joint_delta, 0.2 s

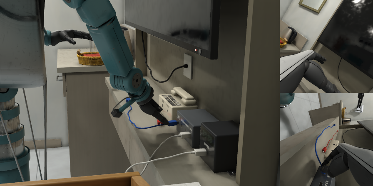R joints -37 90 -15 102 -108 -21 121, 375 -469 41, 61 -30 -74, 43 90 -1, 0, tips 14 36 124, 17 51 125, 7 45 63. L joints -27 18 -4 139 42 -18 49, 379 137 227, 47 -86 -18, -88 -45 -11, 96, tips 15 12 123, 21 -106 124, 4 -106 125. Torso joints 292. Base. Camera -257 -1345 405, 51 82 -25, 85 -53 0

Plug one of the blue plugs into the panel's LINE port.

R503502503503509504492501t503518494i503484493m500500500 L501500500499500500500500 B500500500
